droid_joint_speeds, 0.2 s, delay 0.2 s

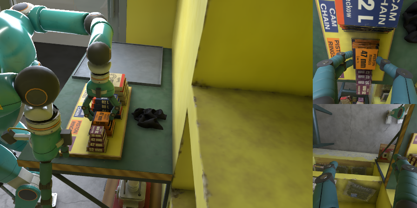R joints 130 127 -90 110 105 -102 -79, 340 -523 164, 0 -1 -100, 0 100 -1, 126, tips 0 -75 146, 12 74 147, -12 74 147. L joints 125 10 -73 73 -86 93 83, 419 -183 73, 0 0 -100, 99 -12 0, 50, tips 0 34 145, 12 -34 146, -12 -34 146. Torso joints 378. Base. Camera 480 -931 654, 14 81 -57, 99 -11 9

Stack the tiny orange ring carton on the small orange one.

[0.00, 0.00, 0.00, 0.00, 0.00, 0.00, 0.00, 0.00, 0.000, 0.000, 0.000, 0.000, 0.000, 0.000, 0.000, 0.000, 0.000, 0.00, 0.00, 0.00, 0.00, 0.00, 0.00, 0.00, 0.51, 0.000, 0.025, 0.001, 0.000, -0.024, 0.000, 0.000, -0.024, 0.000, 0.000, 0.000, 0.000, 0.00]
